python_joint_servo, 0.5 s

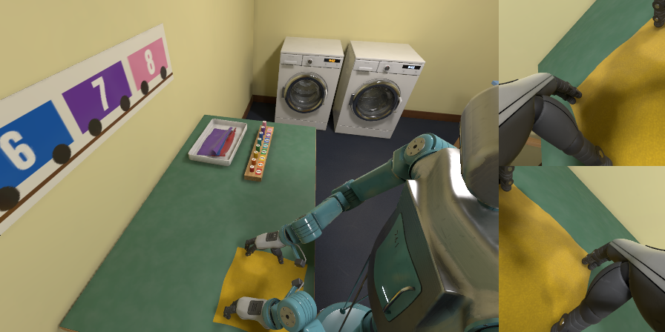R joints 33 16 -54 109 -3 -88 57, 468 -63 20, 4 0 -100, 100 -3 4, 96, tips 16 -12 123, 21 106 124, 4 106 125. L joints 26 26 -43 115 3 -81 47, 474 134 21, 4 0 -100, -100 2 -4, 96, tips 15 12 123, 22 -106 124, 4 -106 126. Torso joints 288. Base. Camera 420 374 818, 17 -73 -66, -97 -24 1
right.servo_j([0.568, 0.284, -0.939, 1.903, -0.058, -1.539, 0.988])
right.gripper.move(0.096)
right.move_thumb(0.016, -0.012, 0.123)
right.move_index(0.021, 0.106, 0.124)
right.move_middle(0.004, 0.106, 0.125)
left.servo_j([0.461, 0.450, -0.752, 2.005, 0.059, -1.420, 0.828])
left.gripper.move(0.096)
left.move_thumb(0.015, 0.012, 0.123)
left.move_index(0.022, -0.106, 0.124)
left.move_middle(0.004, -0.106, 0.126)
torso.move(0.288)
base.move(0.000, 0.000, 0.000)

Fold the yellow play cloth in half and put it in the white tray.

right.servo_j([0.561, 0.285, -0.942, 1.887, -0.064, -1.521, 0.992])
left.servo_j([0.453, 0.449, -0.755, 1.988, 0.051, -1.398, 0.830])
left.move_thumb(0.015, 0.013, 0.123)
left.move_index(0.021, -0.106, 0.124)
left.move_middle(0.004, -0.107, 0.125)
